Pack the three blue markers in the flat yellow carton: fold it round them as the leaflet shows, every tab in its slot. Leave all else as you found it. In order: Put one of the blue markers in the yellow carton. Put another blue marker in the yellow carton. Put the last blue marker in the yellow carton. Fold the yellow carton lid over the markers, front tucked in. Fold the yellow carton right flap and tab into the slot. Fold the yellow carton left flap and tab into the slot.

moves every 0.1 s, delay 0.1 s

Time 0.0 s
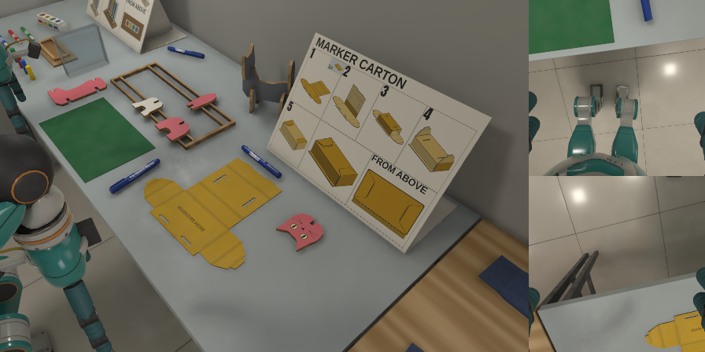C545 R438629318501600500451500587126t500425646i512574647m488574647e390604271 L378624413501600500550500414126t500575645i512426647m488426647e347583478

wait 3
R500501501500499500500
R500502501501498500500
R501503502501498501500
R501504502501498501500e503505501
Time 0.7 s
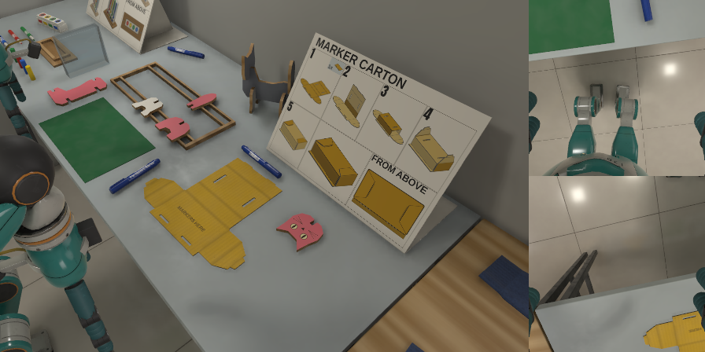C545 R438630319501600501449499586126t500425646i512574647m488574647e390604271 L378624413501600500550500414126t500575645i512426647m488426647e347583478

R501505503501497500500
R501505504502496500500
R501506505502496501500e503505501
R501507506502495501500e504505502
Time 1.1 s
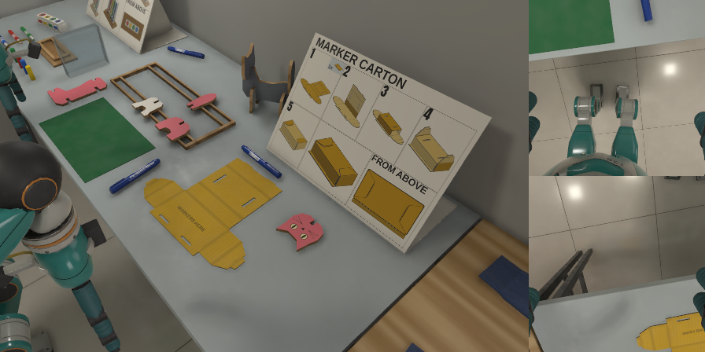C545 R438632320500600503445497583126t500425646i512574647m488574647e391606271 L378624413501600500550500414126t500575645i512426647m488426647e347583478

R502507507502494501500e503506501
R502508507502494501500e504506502
R502508509503493501500e504506502
R501509510503492501500e505506503
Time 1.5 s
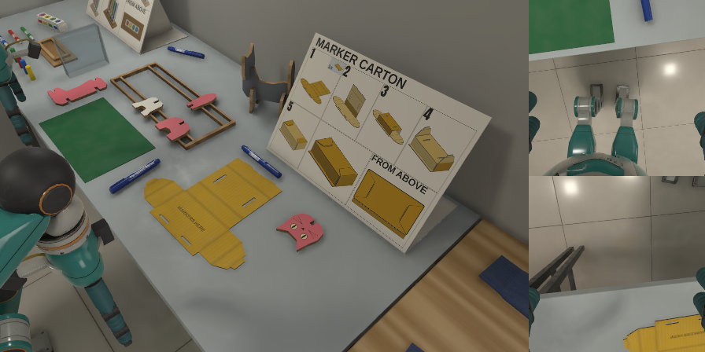C545 R439635324498600506438494578126t500425646i512574647m488574647e393608272 L378624413501600500550500414126t500575645i512426647m488426647e347583478

R501509512503492500500e506509503
R501510513503491500500e507510504
R501510515503490501500e507507505
R501509516503490501500e508507506
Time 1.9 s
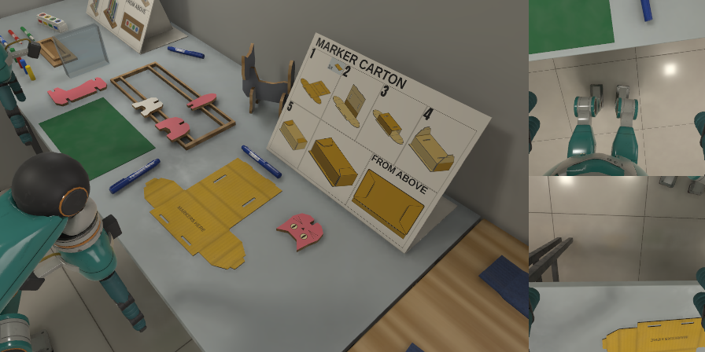C545 R439640329496599510428490568126t500425646i512574647m488574647e395612273 L378624413501600500550500414126t500575645i512426647m488426647e347582478

R501508518503490501500e509507507
R501509519504489501500e510506509
R500509520504488501500e509507508
R499507522503487500500e510504510
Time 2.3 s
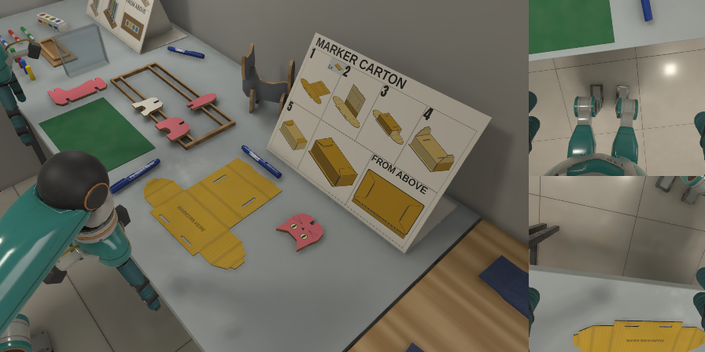C545 R440644337492599514418486555126t500425646i512574647m488574647e399614276 L378624413500600500550500414126t500575645i512426647m488426647e347582478

R499506523503487500500e510502510
R499506523503487500500e511503512
R498504524503487499500e511500513
R496505524502487500500e510500513
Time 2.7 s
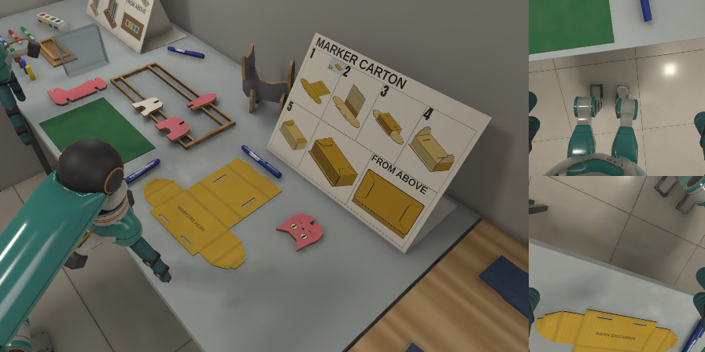C545 R439647348489598515408484536126t500425646i512574647m488574647e404615281 L378624413500600500550500414126t500575645i512426647m488426647e347582478

R497502524502486499500e510496513 Le500498499
R496503524502486499500e510495514 Le500500500
R495502523502486499500e509494514 Le500501500
R495500523501486498500e508492514
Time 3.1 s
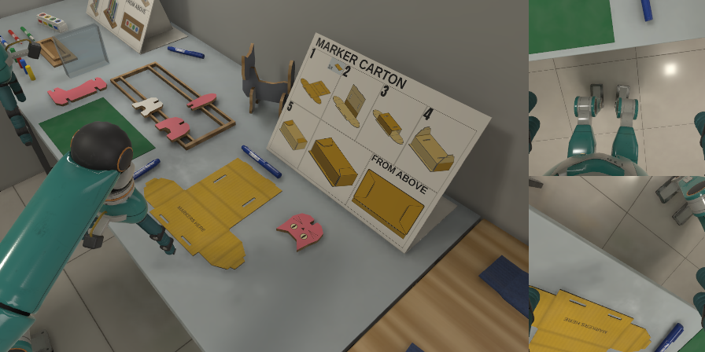C545 R437648359487598515402485516126t500425646i512574647m488574647e409614287 L378624413500600501550500414126t500575645i512426647m488426647e347582478

R494499521501487498500e508491514
R494498520501487498500e506488513
R495498518500487498500e506488513
R495497516499488497500e506488514
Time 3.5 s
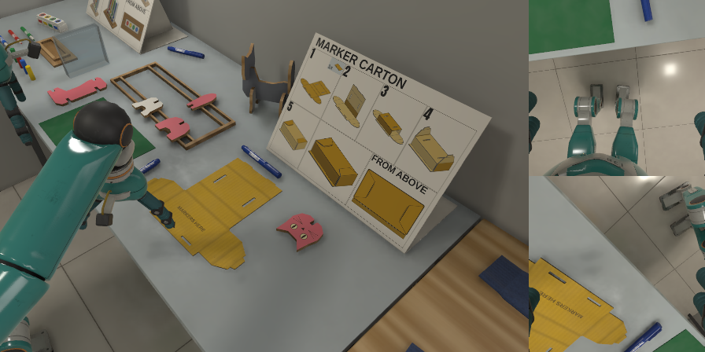C545 R435647368487598513401488495126t500425646i512574647m488574647e413610293 L378624413500600501550500414126t500575645i512426647m488426647e347582478

R495497515499489497500e505487513
R495497514499489497500e503486510
R495497512499489497500e502486509
R496496510499490497500e501486508
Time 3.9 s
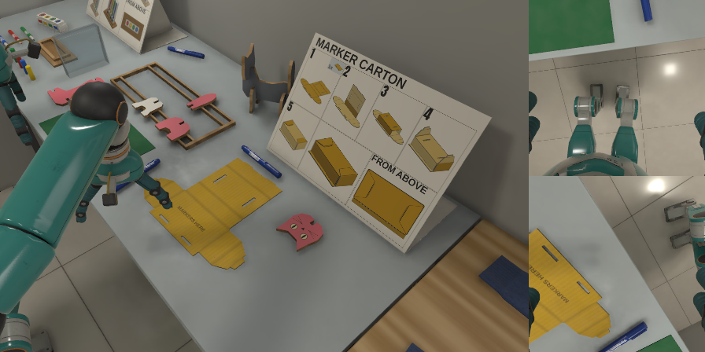C545 R433646374490599509403492478126t500425646i512574647m488574647e415605299 L378624413500600500550500414126t500575645i512426647m488426647e347582478

R496496509499491497500e501486509
R496496507499492497500e500486508
R497496506498492498500e499485506
R498496505498493498500e499486507
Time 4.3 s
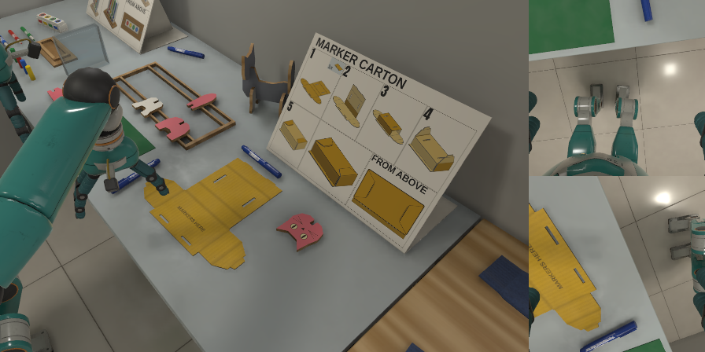C545 R431644378494600506407496465126t500425646i512574647m488574647e415599303 L378624413500600500550500414126t500575645i512426647m488426647e347582478

R499496504498494497500e499489505
R498496502499495497500e498489504
R498496502499495498500e498490503
R499497501499496498500e498491503
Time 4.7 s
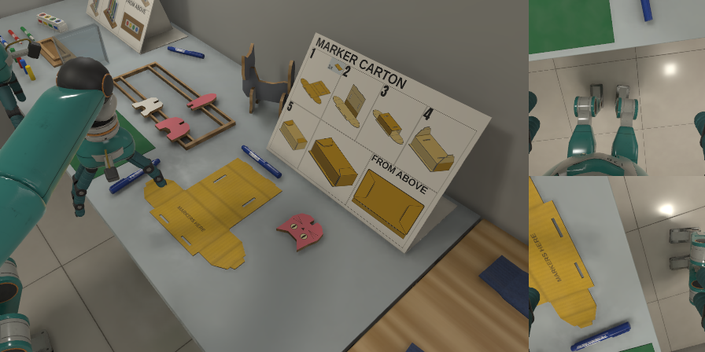C545 R431642379497600503410498456126t500425646i512574647m488574647e415593305 L378624413500600500550500414126t500575645i512426647m488426647e347582478

R500498501499496498500
R500498501499497499500e498492503
R500498500499498499500e498493502
R500497500499499499500e498494501
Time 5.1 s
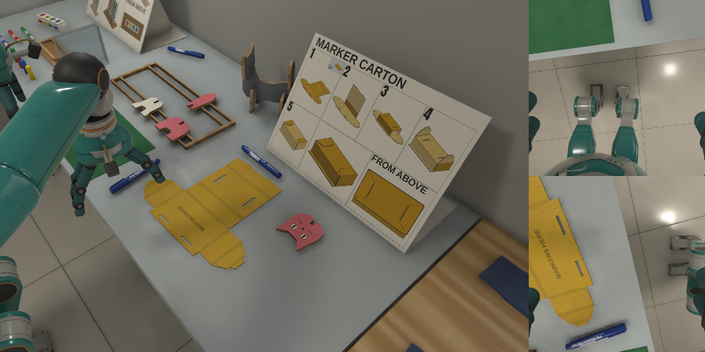C545 R431641380499600501413500451126t500425646i512574647m488574647e414589307 L378624413500600500550500414126t500575645i512426647m488426647e347582478

R500498500499499499500
hold
hold
hold
B506496503
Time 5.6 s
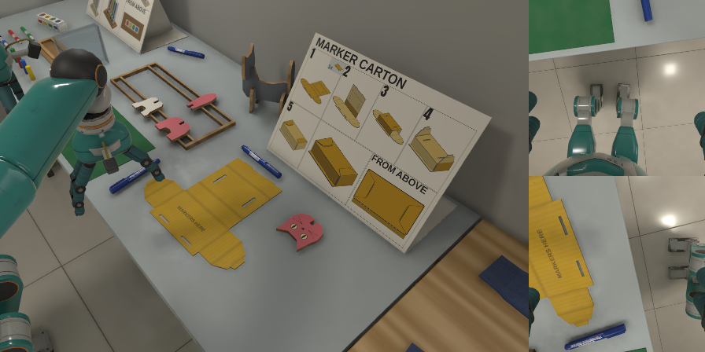C545 R431641380500600500413500450126t500425646i512574647m488574647e414588307 L378624413500600500550500414126t500575645i512426647m488426647e347582478

B515490509
B525484515
B534479519
B542474523
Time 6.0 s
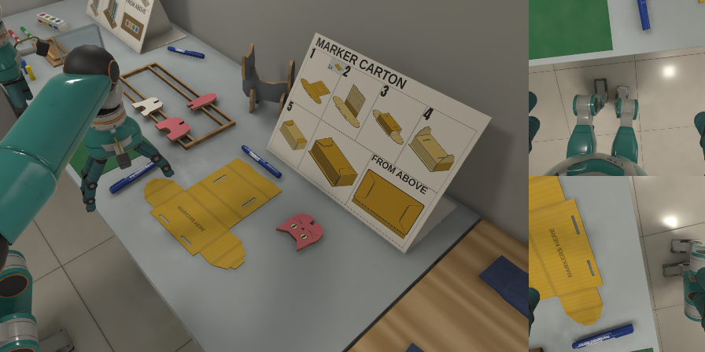C545 R437640383501600500414500448126t500425646i512574647m488574647e422588310 L384624415501600500552500415126t500575645i512426647m488426647e351582479

B548470527
B551468529
R501501500 B553468530
B552468530
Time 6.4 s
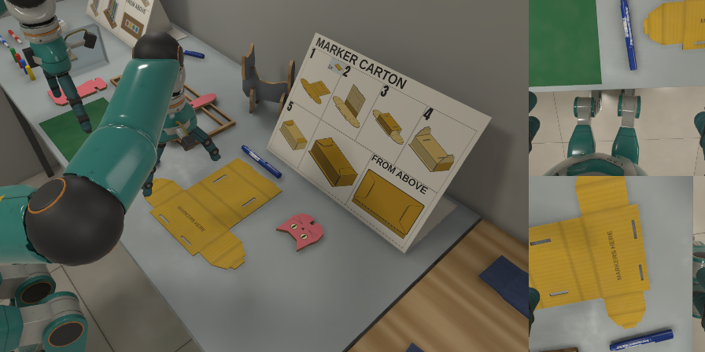C545 R460641394500600500419500442126t500425646i512574647m488574647e451588320 L405624421501600501559500419126t500575645i512426647m488426647e367582483

B549469528
B545472526
B539476522
B532480518
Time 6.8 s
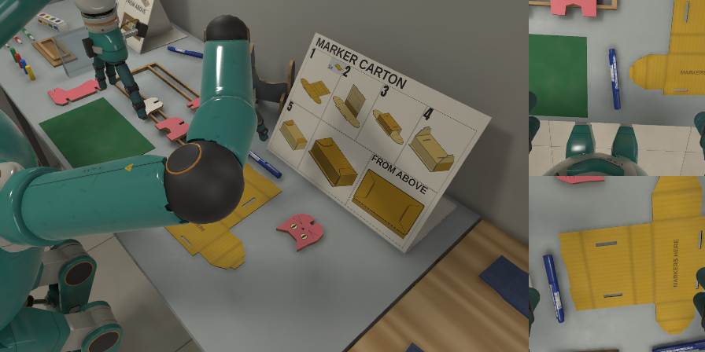C545 R484641408500600500424500435126t500425646i512574647m488574647e481588333 L426624430500600501566500425126t500575645i512426647m488426647e383583489

B523486513
B513492508
hold
hold
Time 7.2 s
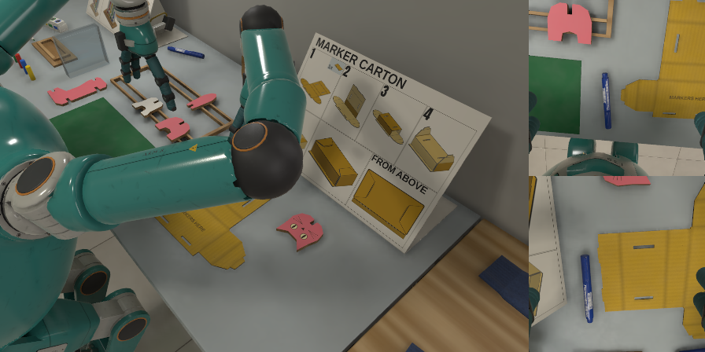C545 R495641416500600500427500432126t500425646i512574647m488574647e495588341 L437624436500600500569500428126t500575645i512426647m488426647e391583492

hold
hold
hold
hold
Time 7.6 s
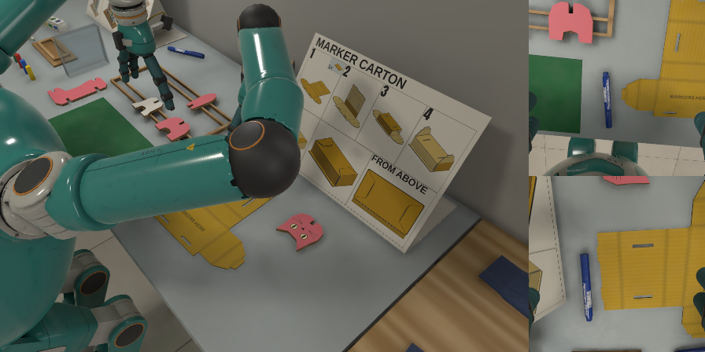C545 R494641416500600500427500432126t500425646i512574647m488574647e495588341 L436624436500600501569500428126t500575645i512426647m488426647e390582492

hold
R503509505502501498500t500506500i500494500m500494500 L499504515500493499500t500493500i500507500m500507500
R507519510504501496500t500512500i500488500m500488500 L498508532500486498500t500488500i500512500m500512500
R510528515505501495500 L496512547500480498500t500488500i500512500m500512500
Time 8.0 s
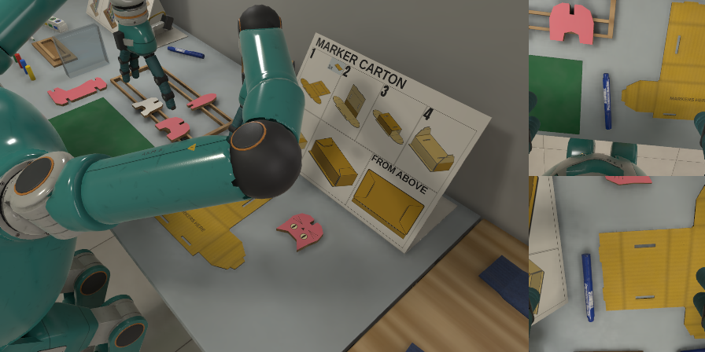C545 R495642416502600501427502432126t500426646i512573647m488573647e495588341 L436624438501600501572500430126t500574646i512427647m488427647e389583494

R511532517506502494500t500510499i500490499m500490499 L496514555501477497500t500490500i500511500m500511500
R510528514505502495500t500507500i500489500m500489500 L496515557501476497500t500493500i500511500m500511500
R507519510504501496500t500506500i500489500m500489500 L495515557500475497500t500495500i500511500m500511500
R504510505t500505500i500488500m500488500 L495515558501475497500t500495500i500511500m500511500
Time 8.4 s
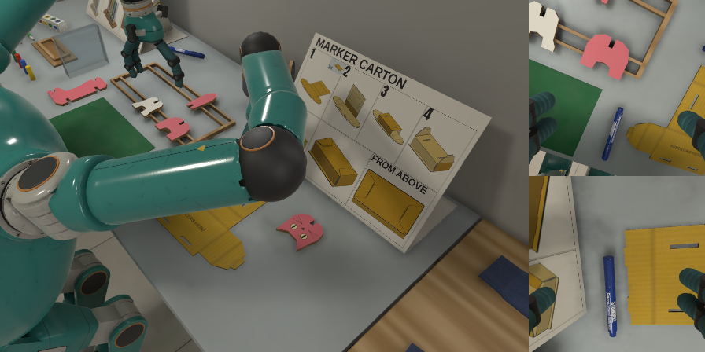C545 R500655423509599508426512434101t500440646i512558647m488558647e497592343 L434630461505600502590496458100t500560646i512443647m488443647e375588505

Rt500506500i500489500m500489500 L496515558501475497500t500494500i500511500m500511500e467509515
Rt500507500i500488500m500488500 L496515558501475497500t500493500i500511500m500511500e470508512
R500499500t500508500i500488500m500488500 L496515558501475497500t500492500i500511500m500511500e473509510
Rt500509500i500488500m500488500 L496515557501475497500t500491500i500512500m500512500e476509508
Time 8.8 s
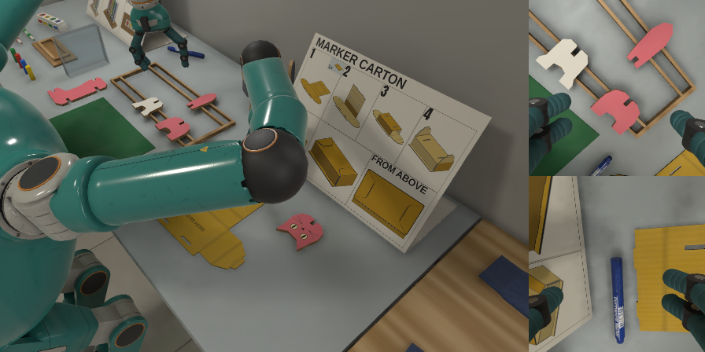C545 R501657424511599510426515435081t500447646i512544647m488544647e497593344 L433637486508600505600492495080t500553646i512456647m488456647e361593513

Rt500509500i500488500m500488500 L496515557501475497500t500491500i500512500m500512500e480508506
Rt500509500i500488500m500488500 L496514557501475497500t500491500i500512500m500512500
Rt500509500i500488500m500488500 L496515558501475497500t500491500i500512500m500512500
Rt500511500i500495500m500495500 L496515558501475497500t500489500i500506500m500506500
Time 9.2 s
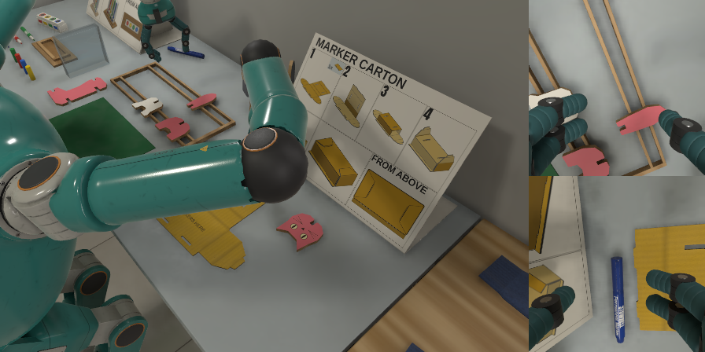C545 R501657424512599510426515435057t500457646i512531647m488531647e497593344 L431643512510599509594488533057t500543646i512469647m488469647e352596516

Rt500512500i500494500m500494500 L496515557501475497500t500488500i500505500m500505500
Rt500512500 L496515557502475496500t500487500
Rt500506500i500499500m500499500 L496515557502475496500t500496499i500505499m500505499
Rt500508498i500492498m500492498 L496515557501475497500t500488496i500511497m500511497
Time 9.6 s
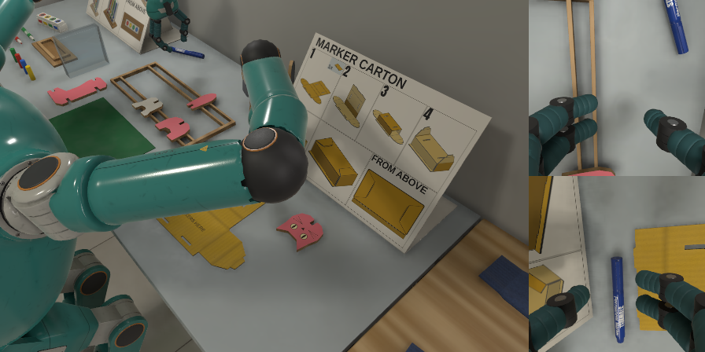C545 R501657424512599510426515435036t500470646i512523647m488523647e497593344 L429650538510599514574483565036t500530646i512476647m488476647e350601517

Rt500504500i500499500m500499500 L497514555501476497500t500496499i500502499m500502499
Rt500507498i500495499m500495499 L498512546502480497500t500489497i500505498m500505498
Rt500513496i500492497m500492497 L498509534501485498500t500501502i500494502m500494502
Rt500501500i500502500m500502500 L499504518501492499500i500495501m500495501
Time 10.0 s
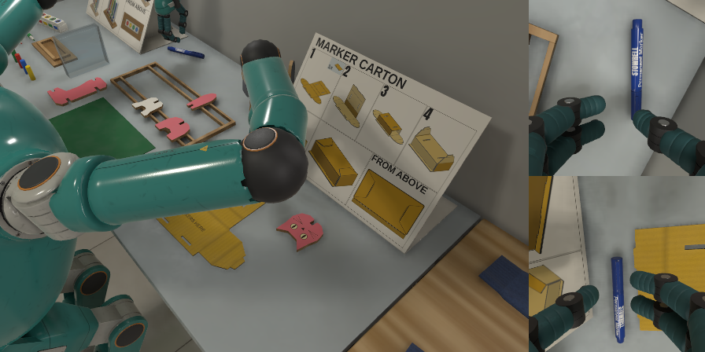C545 R501657424512599510426515435025t500477645i512519646m488519646e497593344 L427656561509598518546480587022t500521644i512482645m488482645e356605517

Ri500504501m500504501 L501501505
L501499500
Lt500501500
L500500500
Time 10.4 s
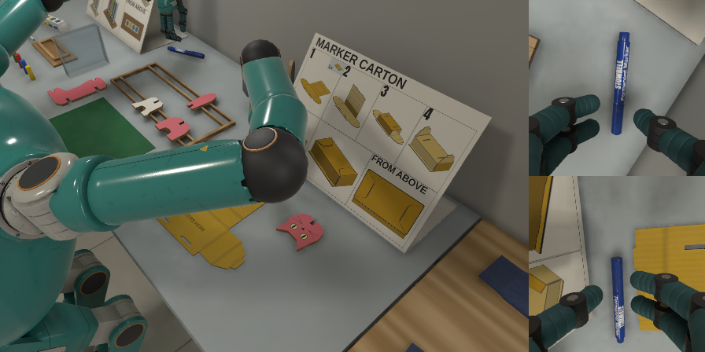C545 R501657424512599510426515435024t500479645i512520646m488520646e497593344 L427657566508598519540479589028t500523646i512478646m488478646e359606517

hold
R496506505 L501507502
R490516515500501500500 L502519505500501500500
R486527522e503504526 L503530508500502500500
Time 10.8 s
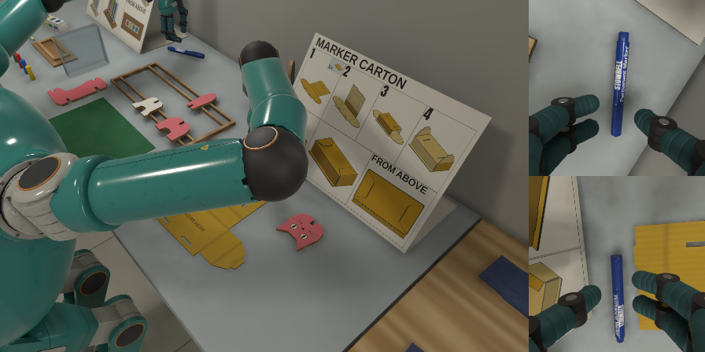C545 R500659426512599510426515435026t500478645i512521646m488521646e497593345 L428659566508598519540479589029t500523646i512477646m488477646e359607517

R487534523 L503534509500502500500
R492532517 L503530507
R498527509 L503523504
R500517503 L502515502
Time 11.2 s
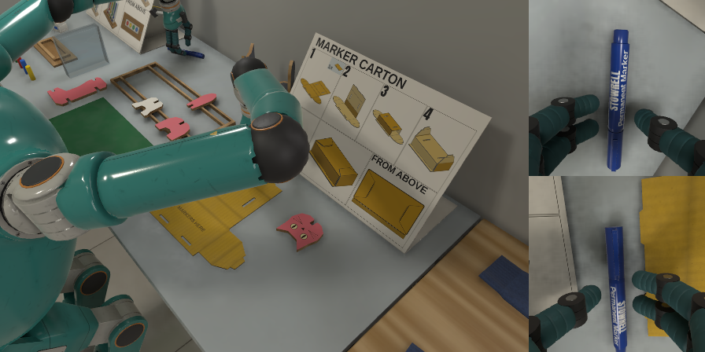C545 R496673435512599510425515435026t500478645i512521646m488521646e499597356 L429673570509598519542479589029t500523646i512477646m488477646e362613517

R500507500501500500500 L500506502
L499504501
Li500499501m500499501
Ri500502501m500502501
Rt500504501i500496501m500496501 Lt500495500i500503501m500503501
hold
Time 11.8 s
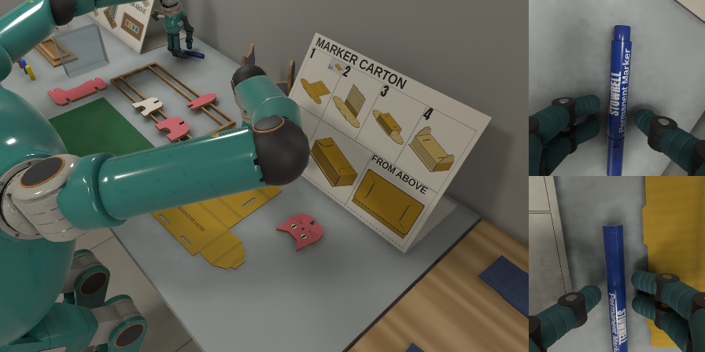C545 R496675435512599511425516435025t500478645i512520646m488520646e499599357 L429675570509598519542479588028t500523646i512478646m488478646e363615516

Rt500504500i500496500m500495500 Lt500495500i500504501m500504501
Rt500506500i500495500m500494500 Lt500495500i500504501m500504501
Rt500506500i500495500m500495500 Lt500495500i500504500m500504500
Rm500495500 Lt500495500i500504500m500505500
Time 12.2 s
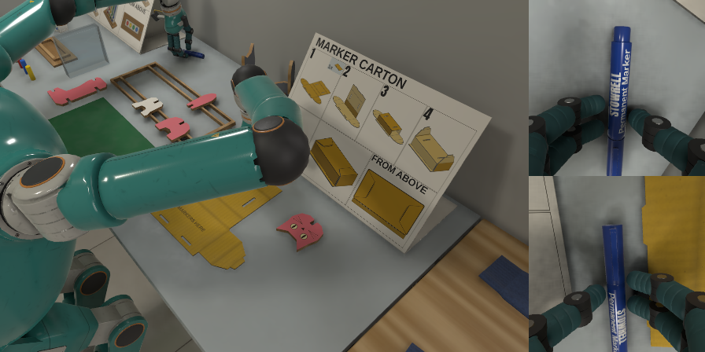C545 R496675435511599511425516435016t500483646i512516646m488515647e499599357 L429675570509598519542479588018t500518646i512483646m488483646e363615516

Rt500503499i500499500m500498500 Lt500495500i500505500m500505500
Rt500507497i500496498m500495498 Lt500499499i500499500m500499500
Rt500512494i500492496m500491496 Lt500494497i500502499m500502499
Rt500513494i500490496m500490496 Lt500489495i500505497m500506497
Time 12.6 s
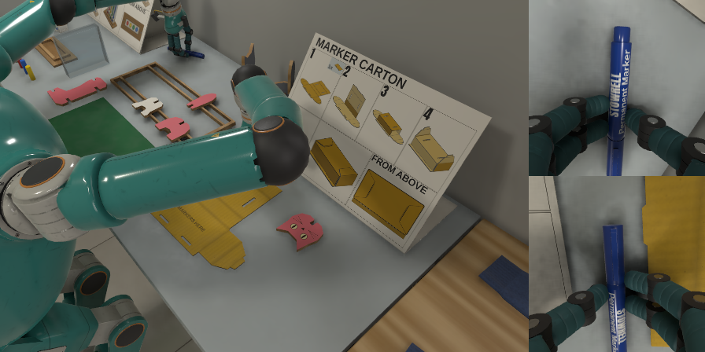C545 R496675435512599511425516435012t500485646i512514647m488514647e499599357 L429675570509598519542479588012t500515646i512486646m488486647e363615516

Rt500513494m500489496 Lt500486494i500509497m500509497
hold
R501495500 L500495500t500488495
R501483500 L500483500
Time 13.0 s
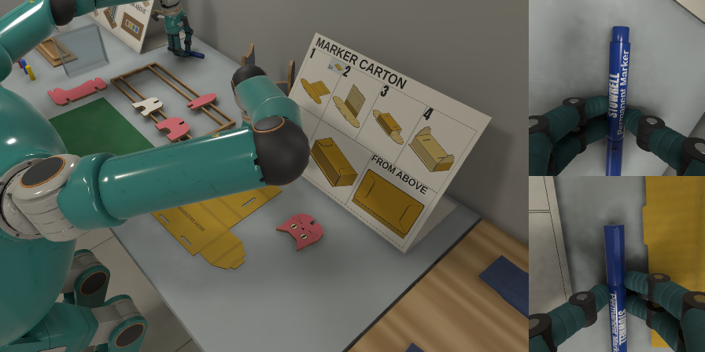C545 R496675435512599511425516435010t500486645i512514646m488513647e499599357 L429675570509598519542479588010t500513645i512486646m488486646e363615516

R496471500 L499471495500501500500
R489465498 L498465487500502500500e489479501
R477467496500498499500 L497472474500503500500
R462474494500496499500e494483501 L497484457500505500500
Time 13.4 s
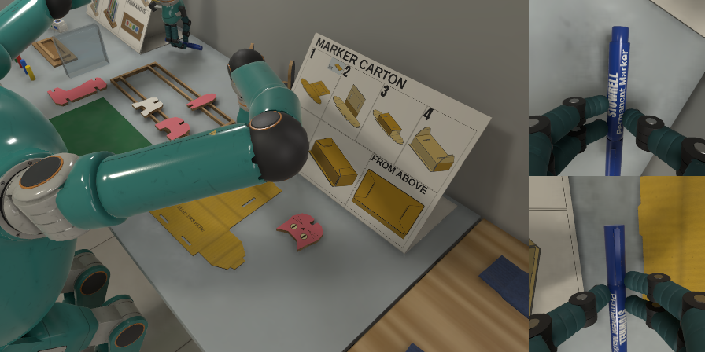C545 R494665435512599511425516435010t500487645i512514646m488513647e498595355 L429665568509598519543479588010t500513645i512486646m488486646e360609517

R457482493499496500500 L495492447499506500500
R464486495 L494494444499507500500
R477491497500498501500 L495495443499507500500
R491497498 L496496443499507500500
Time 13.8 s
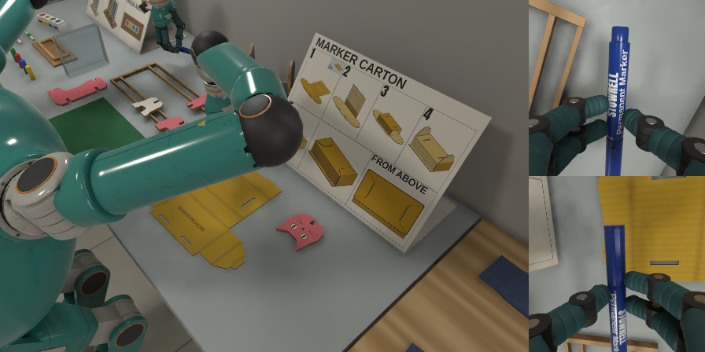C545 R477655433512599511428516432010t500487645i512514646m488513647e496589356 L427659546511598519550478584010t500513645i512486646m488486646e348605518

L496495443499507501500e490492499
R500501500499500500500 L496494444499507501500e495489498
L495495444499507500500
L495496443499507500500
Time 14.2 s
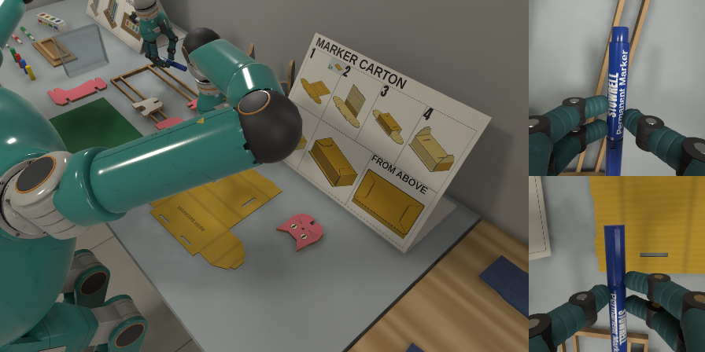C545 R475654432511599511429516431010t500487645i512514646m488513647e496588357 L425657522513598518559478578010t500513645i512486646m488486646e343601518

L495495444499507500500
L496495444499507501500t500490496i500510496m500510496
L496496450499506501500
L497497462499505500500
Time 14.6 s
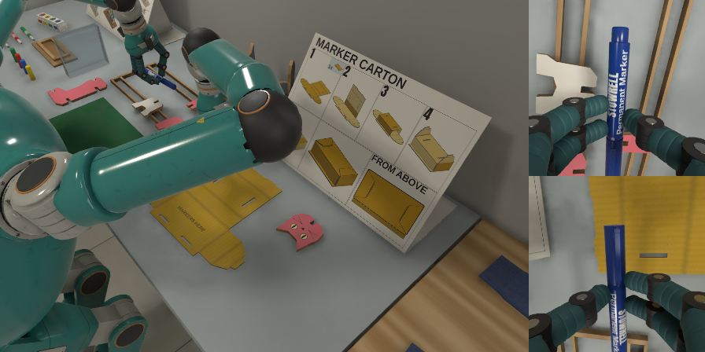C545 R475655432511599511429516431010t500487645i512514646m488513647e496588357 L422655497515598516567478571010t500513645i512486646m488486646e345599517

L498498476499504500500
L499499490
Rt500511495i500489496m500488495 L500500498
hold
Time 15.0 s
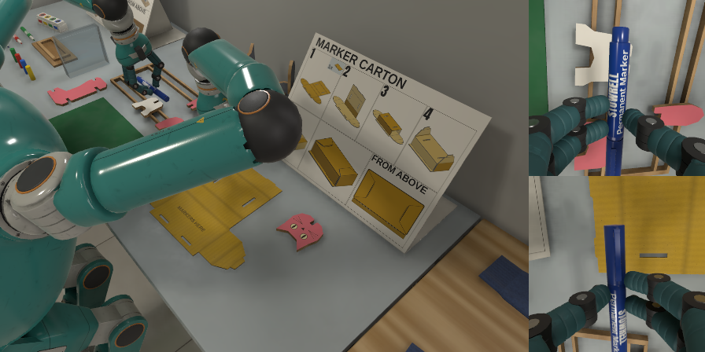C545 R475655432511599511429516431010t500487645i512514646m488513647e496588357 L421654485515598515571479567010t500513645i512486646m488486646e349598516

hold
B499499500
B497495500
B494490499
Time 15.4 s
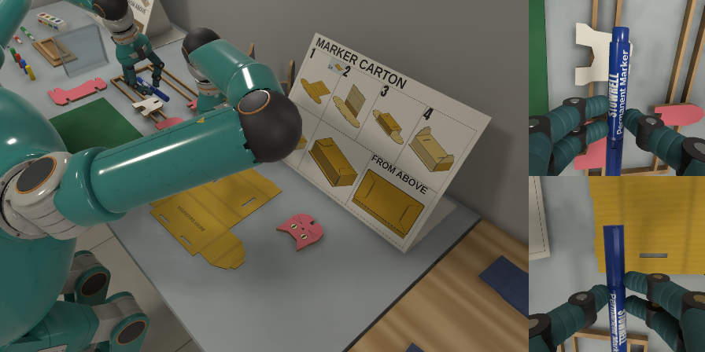C545 R475655432511599511429516431010t500486645i512513646m488513647e496588357 L421654485515598514571479567010t500513645i512486646m488486646e349598516

B491485499
B489480499
B487475499
B484471499
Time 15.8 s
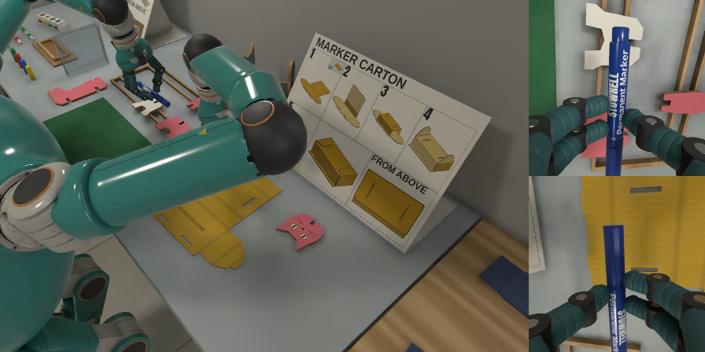C545 R476655425511599511429516431010t500486645i512513646m488513647e498588350 L423654478515598514571479567010t500513645i512486646m488486646e351598509

B482468499
B481466499
B481465499
B480465499
